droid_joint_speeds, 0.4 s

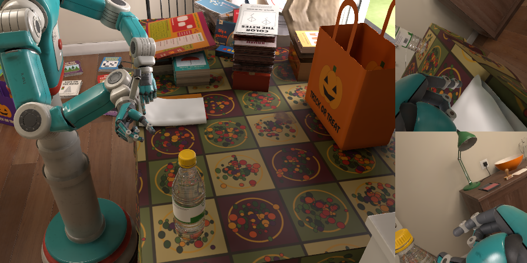R joints 7 42 10 111 143 94 -33, 309 -452 995, 68 -70 -21, -71 -70 5, 12, tips 10 15 82, 10 46 83, 4 29 49, -7 26 44, -14 26 39. L joints 71 8 -91 81 81 -46 -24, 309 -109 832, 1 -1 -100, 3 100 -1, 43, tips 9 6 81, 14 -70 82, 4 -23 48, -6 -23 42, -13 -23 39. Torso joints 348. Camera 326 -1000 1432, 12 77 -63, 99 -16 -1

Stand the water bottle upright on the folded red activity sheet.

[0.50, 0.01, -0.08, -0.66, 0.07, -0.27, 0.01, 0.81, 0.000, 0.000, 0.000, 0.000, 0.000, 0.000, 0.000, 0.000, 0.000, 0.000, 0.000, 0.000, 0.000, 0.000, 0.000, -0.01, 0.02, -0.02, 0.05, -0.05, 0.01, 0.07, 0.34, 0.000, -0.002, 0.000, 0.000, 0.000, 0.000, 0.000, 0.000, 0.000, 0.000, 0.000, 0.000, 0.000, 0.000, 0.000, 0.002]
